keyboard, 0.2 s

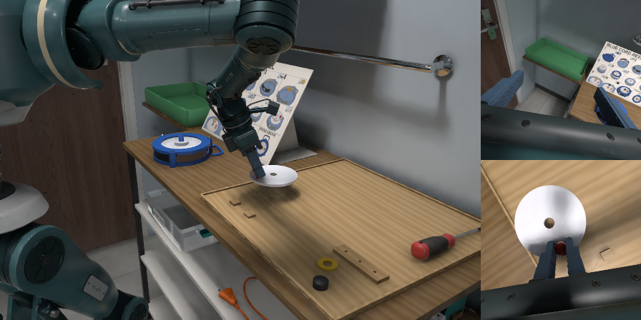R 42 378 871, 37 93 10, 22 1 -97, 16. L -593 41 1247, 58 38 72, 78 1 -63, 110. Base. Camera 459, 0 38 93, 100 0 0

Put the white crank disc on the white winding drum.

R> r2 x16
